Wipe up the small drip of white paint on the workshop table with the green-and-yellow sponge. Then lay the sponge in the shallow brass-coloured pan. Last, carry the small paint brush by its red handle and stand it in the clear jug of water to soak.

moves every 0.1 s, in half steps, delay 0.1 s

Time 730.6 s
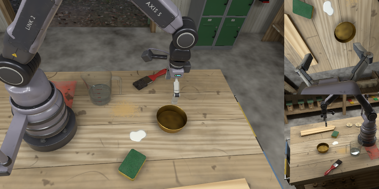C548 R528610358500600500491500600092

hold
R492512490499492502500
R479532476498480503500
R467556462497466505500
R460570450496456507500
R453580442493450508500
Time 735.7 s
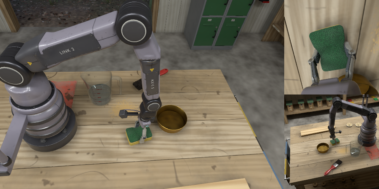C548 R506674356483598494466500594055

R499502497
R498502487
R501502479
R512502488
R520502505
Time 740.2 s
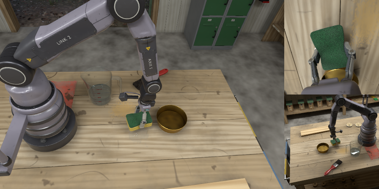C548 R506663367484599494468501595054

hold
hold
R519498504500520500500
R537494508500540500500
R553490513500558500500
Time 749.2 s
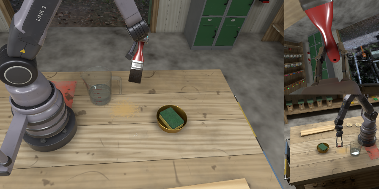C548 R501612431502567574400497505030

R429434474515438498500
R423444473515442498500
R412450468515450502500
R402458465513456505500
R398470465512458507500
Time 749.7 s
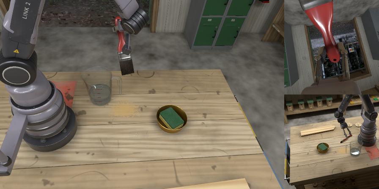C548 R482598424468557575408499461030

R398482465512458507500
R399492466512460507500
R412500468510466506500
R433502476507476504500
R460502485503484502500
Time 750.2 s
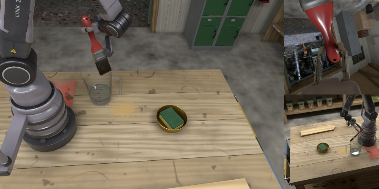C548 R455595415440547564427500432030

R482500494
hold
hold
hold
hold
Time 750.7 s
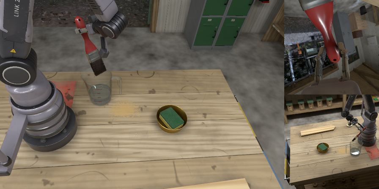C548 R453595414437547562429500429030

R500526500502500501500
R500552500
R500572500502500501500
R498580499502500501500
R500586500503500502500
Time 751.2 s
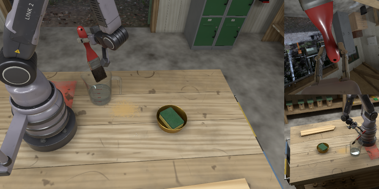C548 R453609414437545563430500429030

R500588500
R498580499502502501500
R498570499
R500554500502500501500
R500542500
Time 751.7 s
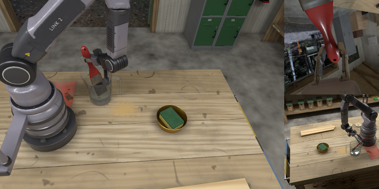C548 R452628414437543564429501430030

R500534500
R503530499
R501528498
R500526500
R500516500
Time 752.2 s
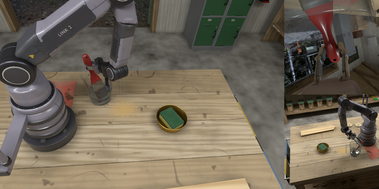C548 R452636414436542564429501429030

R500506500
hold
hold
R500500500500500500525
hold
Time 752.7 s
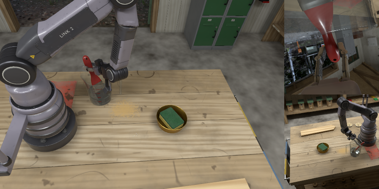C548 R452638414436543564429501429030

hold
hold
hold
hold
R509492493500500500516
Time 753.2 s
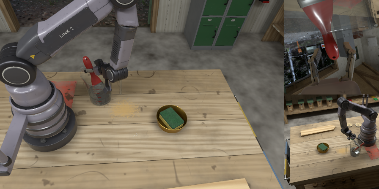C548 R452638414436543564429501429055

R522480478
R535466465
R541458459
R540448461
R536440463
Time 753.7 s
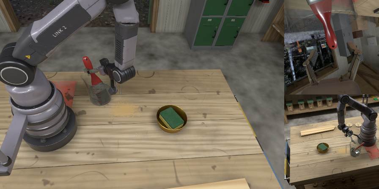C548 R461628405437543564429501430071

R530440469
R522450478
R513466487
R506484494
hold
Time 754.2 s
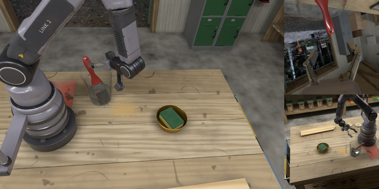C548 R466617400437543564429501429071

hold
hold
hold
hold
hold
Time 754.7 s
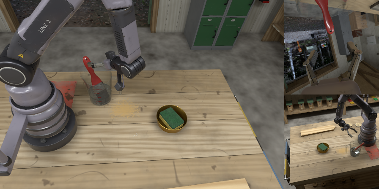C548 R466617400436542564429501429071

hold
hold
hold
hold
hold
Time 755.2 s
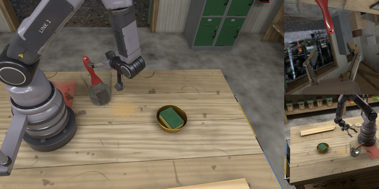C548 R466617400436542564429501429071

hold
hold
hold
hold
hold
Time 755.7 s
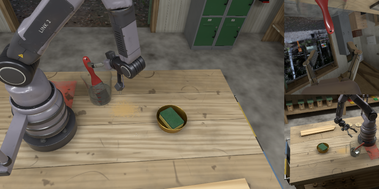C548 R466617400436542564429501429071

done
